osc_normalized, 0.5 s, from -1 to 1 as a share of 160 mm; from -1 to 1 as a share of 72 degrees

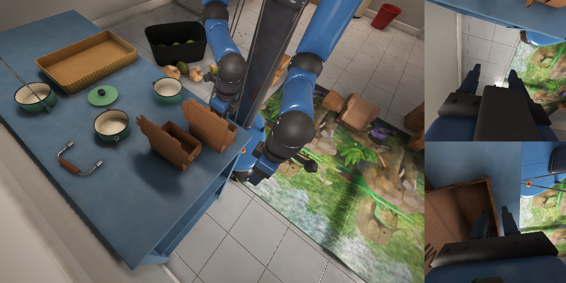R 380 93 48, 0 0 -100, -100 -5 0, 30. L 470 312 74, 0 -1 -100, -100 -7 0, 64. Base. Camera 768 309 593, -46 -27 -85, -64 76 10

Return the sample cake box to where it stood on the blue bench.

[0.006, -0.375, 0.345, 0.011, -0.110, 0.007, -0.50, 0.000, 0.000, 0.000, 0.000, 0.000, 0.000, -0.36, 0.000, 0.000, 0.000]
